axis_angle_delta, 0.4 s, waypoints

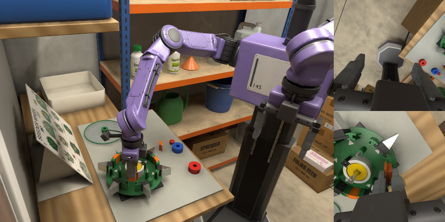R 609 -261 137, -1 0 -100, 82 57 -1, 13. L 526 124 422, 0 0 -100, 0 -100 0, 94. Base. Camera 1067 184 770, -70 -49 -52, -61 79 7

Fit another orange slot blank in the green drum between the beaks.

right position: 0.5 -0.1 -0.7; rotation: 0.18 -0.33 0.93 1.4; gripper: 0.0
left position: 0.0 0.0 0.0
base: 0.0 0.0 0.0
